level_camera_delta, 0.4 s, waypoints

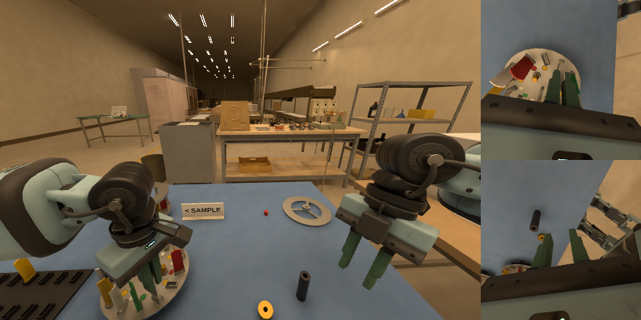R 204 279 195, -24 96 -13, 53 1 -85, 28. L -174 336 213, 0 100 0, -43 0 -90, 5. Base. Camera 434, 0 35 94, 100 0 0

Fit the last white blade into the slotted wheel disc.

R500500500 L499504501500500500495 B500500500
